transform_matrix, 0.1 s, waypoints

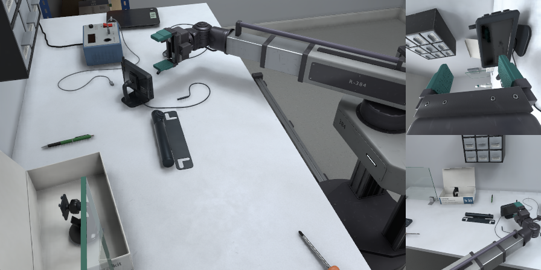R 658 -325 125, 87 49 2, 2 1 -100, 90. Camera 768 732 709, -17 -73 -66, -97 23 0
matrix: 0.492 0.016 0.870 0.658 -0.871 0.006 0.492 -0.325 0.002 -1.000 0.017 0.125; gripper: 0.090

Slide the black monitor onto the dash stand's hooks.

matrix: 0.494 0.010 0.869 0.658 -0.869 0.003 0.494 -0.325 0.002 -1.000 0.010 0.161
